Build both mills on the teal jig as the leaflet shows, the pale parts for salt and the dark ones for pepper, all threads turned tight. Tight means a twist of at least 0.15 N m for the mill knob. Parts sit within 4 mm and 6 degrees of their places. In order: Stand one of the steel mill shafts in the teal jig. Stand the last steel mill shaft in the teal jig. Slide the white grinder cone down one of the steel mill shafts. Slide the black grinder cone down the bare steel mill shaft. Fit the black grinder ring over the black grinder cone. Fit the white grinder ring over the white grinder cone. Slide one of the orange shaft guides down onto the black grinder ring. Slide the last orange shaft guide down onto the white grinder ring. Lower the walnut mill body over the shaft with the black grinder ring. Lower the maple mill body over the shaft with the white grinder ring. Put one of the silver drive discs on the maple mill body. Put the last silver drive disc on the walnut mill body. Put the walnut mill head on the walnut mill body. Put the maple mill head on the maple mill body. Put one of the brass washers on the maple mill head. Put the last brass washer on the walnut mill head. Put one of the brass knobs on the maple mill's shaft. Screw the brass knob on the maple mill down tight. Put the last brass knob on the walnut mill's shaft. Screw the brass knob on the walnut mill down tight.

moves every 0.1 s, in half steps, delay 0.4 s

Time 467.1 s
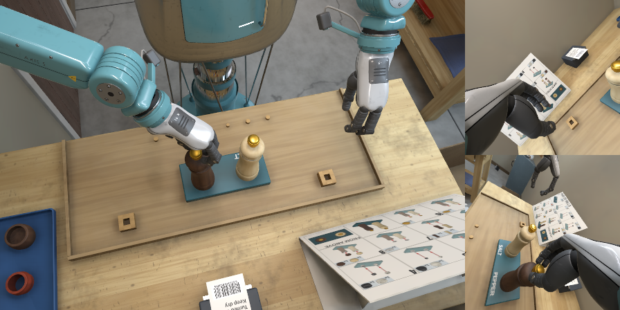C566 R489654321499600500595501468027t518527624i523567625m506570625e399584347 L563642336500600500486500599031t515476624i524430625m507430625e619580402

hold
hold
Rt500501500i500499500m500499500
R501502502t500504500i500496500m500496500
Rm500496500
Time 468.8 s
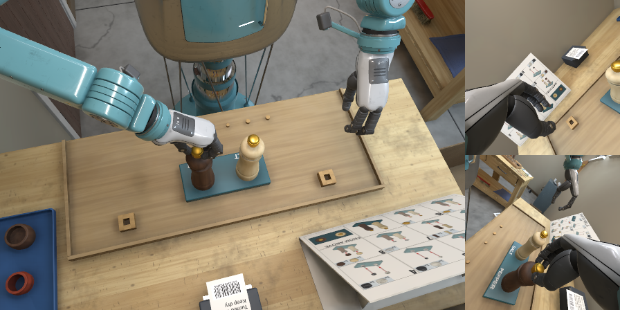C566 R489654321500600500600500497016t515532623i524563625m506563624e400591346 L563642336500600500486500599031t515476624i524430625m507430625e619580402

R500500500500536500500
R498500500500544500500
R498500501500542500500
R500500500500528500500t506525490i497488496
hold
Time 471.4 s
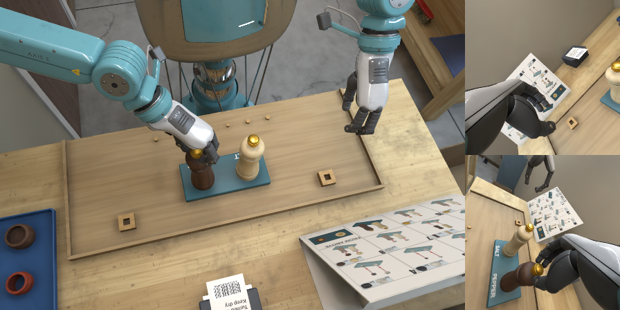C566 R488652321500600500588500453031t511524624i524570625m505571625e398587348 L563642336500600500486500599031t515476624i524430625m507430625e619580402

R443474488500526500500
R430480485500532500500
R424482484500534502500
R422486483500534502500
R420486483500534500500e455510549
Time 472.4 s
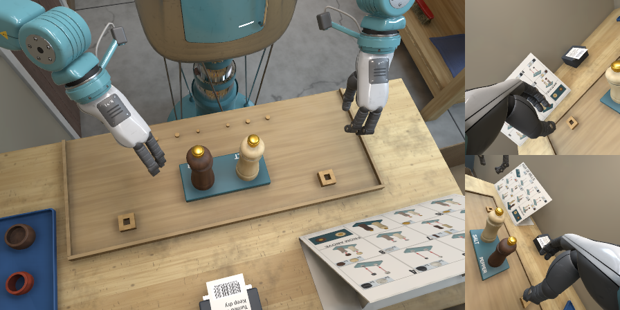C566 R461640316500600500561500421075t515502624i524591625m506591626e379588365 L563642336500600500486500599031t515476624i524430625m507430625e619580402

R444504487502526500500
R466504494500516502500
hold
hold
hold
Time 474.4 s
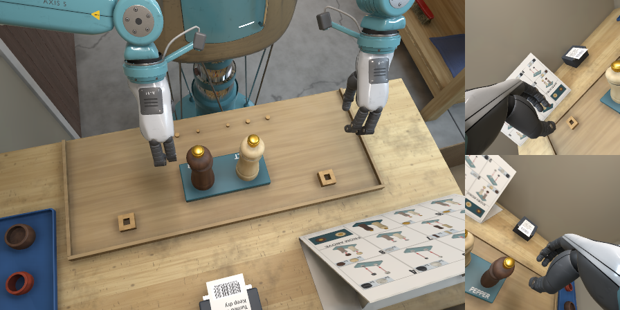C566 R481642320500600501504501400032t515523624i524570625m506570625e408578344 L563642336500600500486500599031t515476624i524430625m507430625e619580402

R500530500500500500500
R500530500
R500530500
R500526500
R500516500
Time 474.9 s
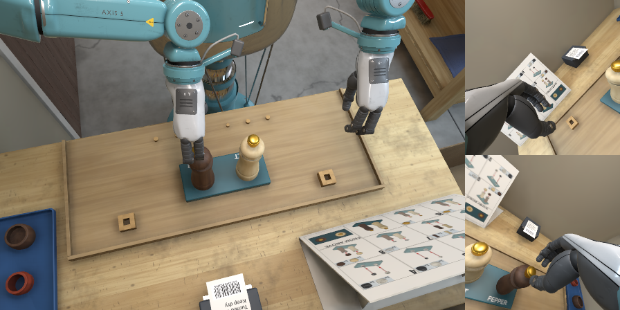C566 R489648322500600500497500400031t515524624i524570625m506570625e419580339 L563642336500600500486500599031t515476624i524430625m507430625e619580402

hold
hold
R502500500t500504500i500498500m500497500
R504500501t500506500i500496500m500495500
Ri500496500m500495500
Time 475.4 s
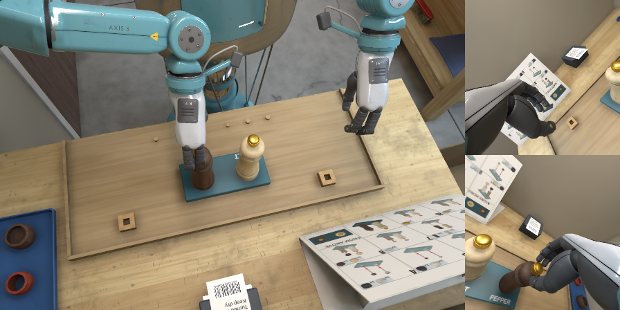C566 R489654322500600500497500400032t515523625i524570625m506570625e420583338 L563642336500600500486500599031t515476624i524430625m507430625e619580402

Rt500505500i500496500m500495500
Rt500505500i500496500m500495500
Ri500496500m500499500
Rt500501499i500501500m500499499
Rt501511496i499496498m500494497
Rt502521493i498491497m500489496
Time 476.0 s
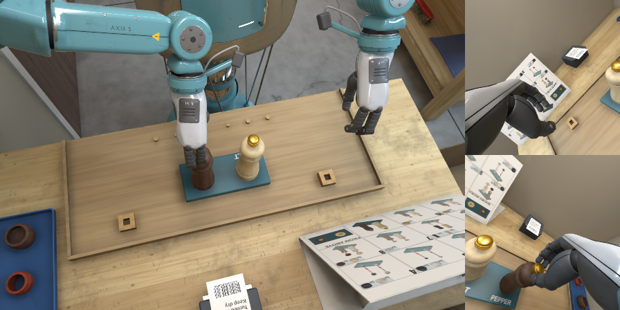C566 R490654322500600500497500400020t515530625i524565625m506564626e421583338 L563642336500600500486500599031t515476624i524430625m507430625e619580402

Rt502525491i498488496m500487495
hold
R500500500500498500500t501522492
R500500500500482500500
R500500500500464500500e469494511
R500500500500454500500
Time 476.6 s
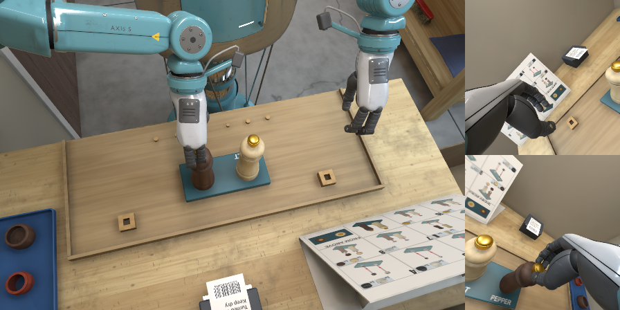C566 R490654322500600500497500400016t516533624i524564625m507564625e421583338 L563642336500600500486500599031t515476624i524430625m507430625e619580402

R500500500500454500500t501524491m499488495
R500500500500454500500t499527489i498487496m499487494
R500500500500454500500m499488495
R500500500500454500500i498486496m500489495
R500500500500452500500t495526489e467496517
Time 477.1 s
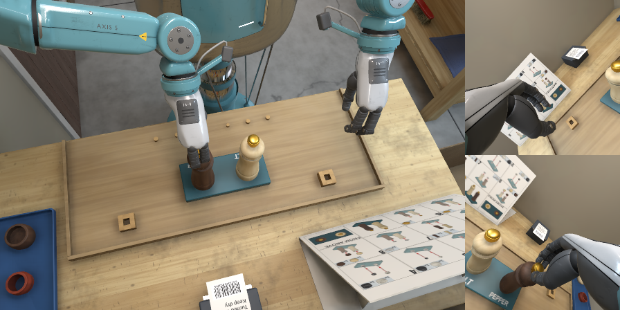C566 R490654322500600500523500403016t519532624i523564625m507562625e413583341 L563642336500600500486500599031t515476624i524430625m507430625e619580402

R500500500500452500500
R500500498500454500500t495525489i498483494m500492496
R498500500502454500500
R498500500500456500500
R500500500500472500500t493525490
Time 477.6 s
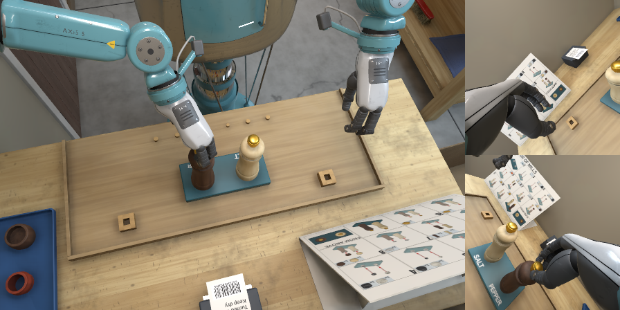C566 R489654322500600500561500421015t520533624i523566626m506560624e404583345 L563642336500600500486500599031t515476624i524430625m507430625e619580402

hold
R502500500500498500500t500523491i498481494m500494498
R500500500t508515494i498488496m500496499
Rt506512495i500498500m499493498
R498500500500482500500t503490505i501510504m500502503
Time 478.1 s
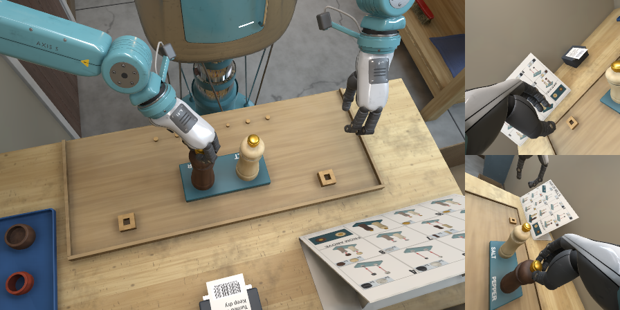C566 R489654322500600500583500445007t511538622i524566625m506555622e401582347 L563642336500600500486500599031t515476624i524430625m507430625e619580402

R500502500500460500500t502493505m500500503
R500500500500468500500t502495504m500498502
Rt501501501m500496500
Rm500495499
R500500500t501509497i500496499m500496498
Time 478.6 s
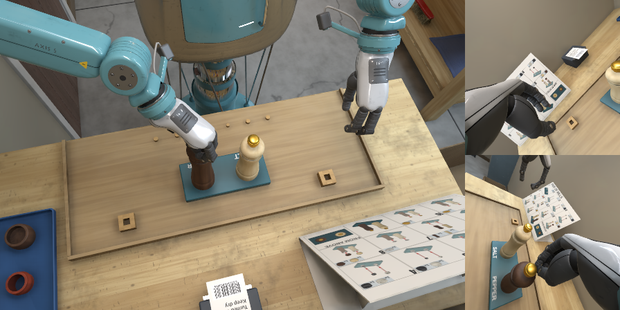C566 R489654322500600500588500453000t514544622i523557624m506556624e400582347 L563642336500600500486500599031t515476624i524430625m507430625e619580402

Rt502517493i499491497m499493496
R500500498t502520491i499489497m499492495
R501500494t501512495i499495499m500494497
R502500490t500503499i500499500m500497499
R505500487t500507497i499497499m500496498
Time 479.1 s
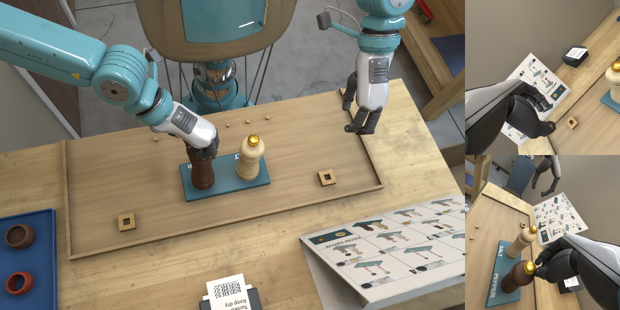C566 R489654322500600500592500462000t515544623i523559625m506552625e400582347 L563642336500600500486500599031t515476624i524430625m507430625e619580402

R505500487t501510496i499495498m499494497
R503500486t501512495i499494498m500493497
R503500488t501513494m500493496
R503500486
R503498486
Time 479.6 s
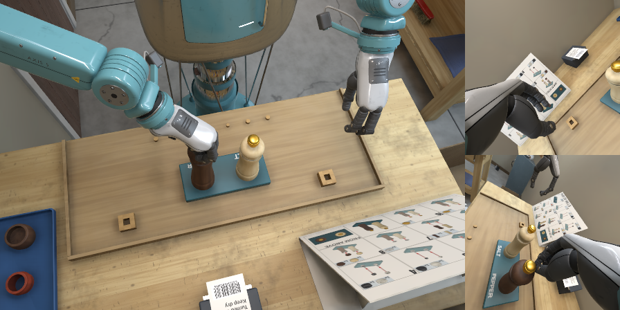C566 R490654320500600500592500462000t516548622i523557624m506552624e402582346 L563642336500600500486500599031t515476624i524430625m507430625e619580402

R503488488t500508497i499496499m499496498
R502478492t499500500i499499500m499499500
R501470496t499496501i500502500m499501501
R500470500i500501500
R500480500
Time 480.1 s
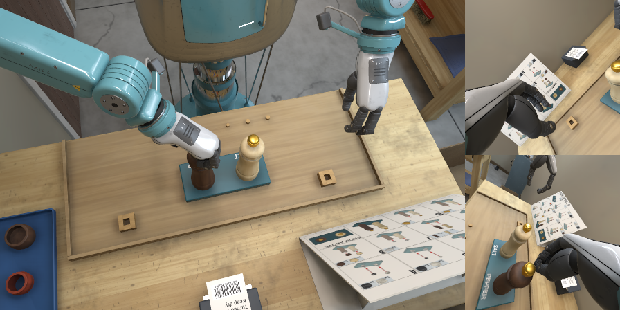C566 R491653316500600500592500462000t517549622i524557625m507551624e403583345 L563642336500600500486500599031t515476624i524430625m507430625e619580402

hold
hold
R499502504500494500500
R499502506500490500500t499497501i500501500m501502500
R496500509500484500500t498488502i500506501m501510501
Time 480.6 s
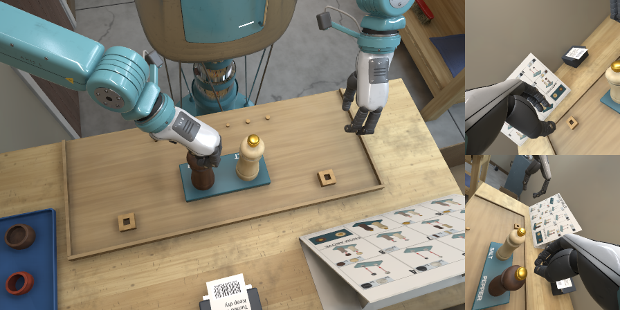C566 R491647316500600500592500462000t517546623i524559625m506552625e402581346 L563642336500600500486500599031t515476624i524430625m507430625e619580402

R495500513500480500500t499482501i500510500m501517501
R496502516500478500500t499481501i500510501m500516501e493504502
R496502516500476500500i500506500
R496502516500476500500
R495502513500476500500
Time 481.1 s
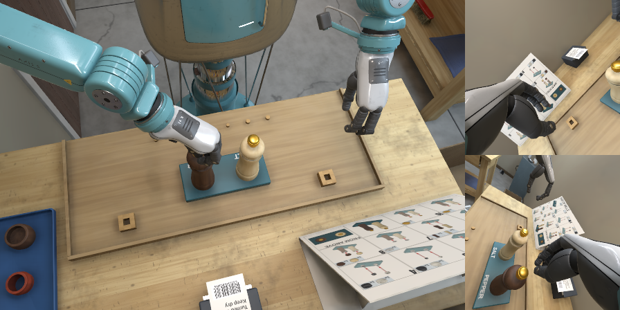C566 R491647317500600500596500470005t516539624i524562625m506557625e401583347 L563642336500600500486500599031t515476624i524430625m507430625e619580402

R495500511500480500500
R498502510502486500500
R499512506
R500524502500498500500
R500528500
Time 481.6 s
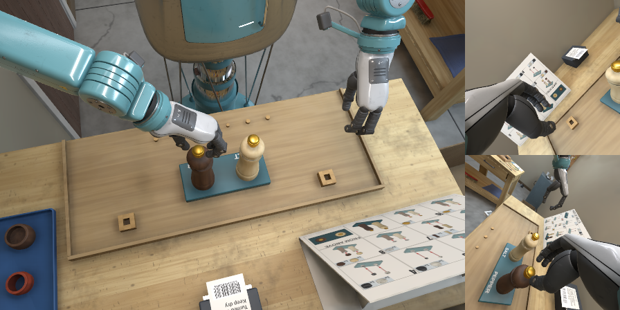C566 R489648321500600499600500492031t515524625i524570625m506570626e400585347 L563642336500600500486500599031t515476624i524430625m507430625e619580402

R500526500
R500516500
hold
hold
hold
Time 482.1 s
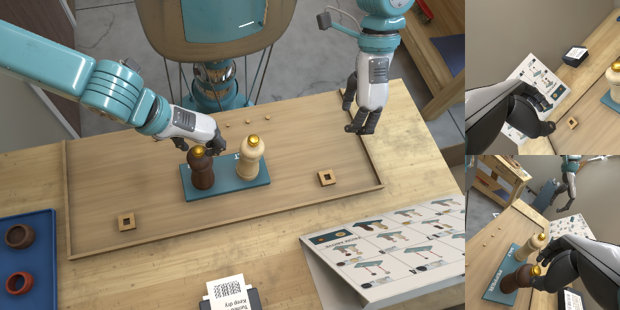C566 R489652322500600500600500496031t515524625i524570625m506570626e400588346 L563642336500600500486500599031t515476624i524430625m507430625e619580402

Rt500507500i500495500m500494500
R500500498500502500500
Rt500507500i500495500m500494500
R500500498500498500500t500505500i500495500m500494500
Rt500500499i500495500m500498499
Rt500506498i500498499m500496498
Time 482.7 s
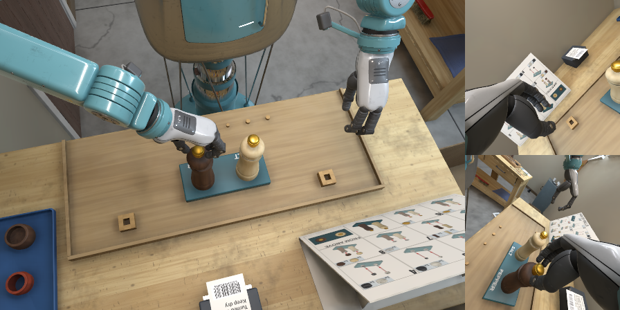C566 R489654322500600500600500496023t515528625i524566625m506566626e400588346 L563642336500600500486500599031t515476624i524430625m507430625e619580402

Rt501517494i499494497m500492496
Rt502528490i498490496m499488495
Rt503529489i498487496m499486494
Ri498487496
hold
R500500500500504500500
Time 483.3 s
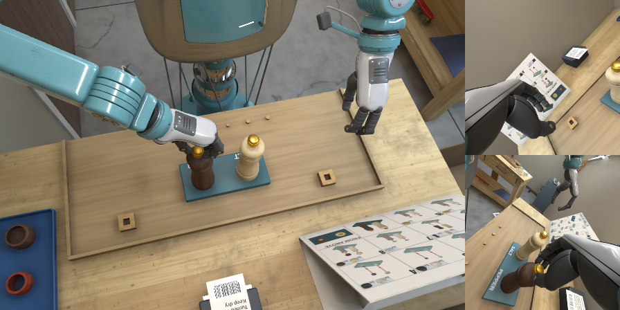C566 R489654322500600500600500496017t515531624i524563625m506563625e400589346 L563642336500600500486500599031t515476624i524430625m507430625e619580402

R500500500500520500500e497482503
R498498501500536500500
R498498501500544500500
R500498500500542500500
R500498500500528500500
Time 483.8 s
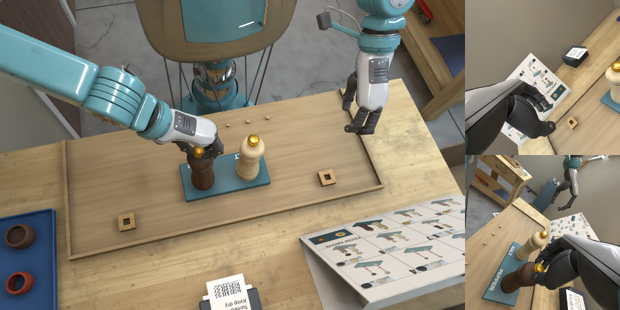C566 R489654322500600500600500494016t515532624i524563625m506563625e400587346 L563642336500600500486500599031t515476624i524430625m507430625e619580402

hold
Rt509527489m499484493
hold
hold
Rt510527489
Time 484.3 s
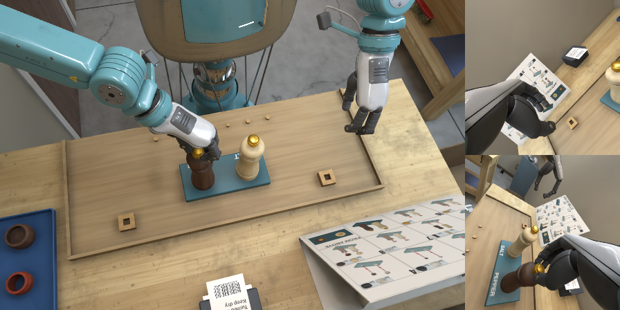C566 R489654322500600500593500464016t511532624i524561625m506564626e400583347 L563642336500600500486500599031t515476624i524430625m507430625e619580402

R500500500502508500500
R500500500502520500500e506488499
R500500502500522500500
Rt511527489i497487495
hold
hold
